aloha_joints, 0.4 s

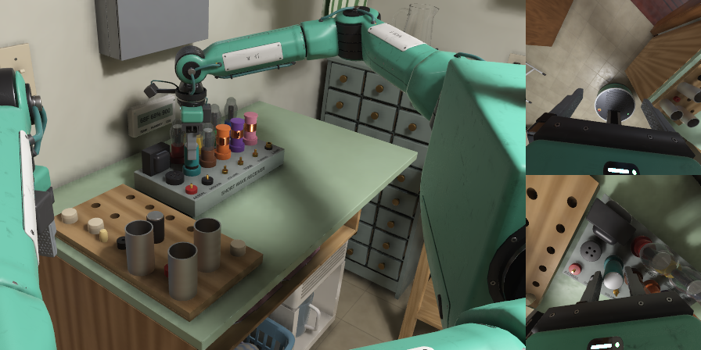R joints 97 66 -110 84 -86 77 -1, 602 -528 1011, 0 0 -100, 30 -95 0, 43. L joints 92 31 -80 91 -88 101 -120, 624 135 1164, 0 0 -100, 0 -100 0, 110. Torso joints 728. Base. Camera 310 555 1572, 9 -87 -49, -99 -14 6
[1.604, 0.545, -1.401, 1.588, -1.539, 1.758, -2.093, 1.00, 1.691, 1.161, -1.918, 1.460, -1.495, 1.336, -0.020, 0.39, 0.728, 0.000, 0.000, 0.000]

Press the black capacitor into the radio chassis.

[1.604, 0.546, -1.401, 1.591, -1.539, 1.758, -2.092, 1.00, 1.692, 1.161, -1.917, 1.460, -1.493, 1.338, -0.021, 0.39, 0.728, 0.000, 0.000, -0.001]
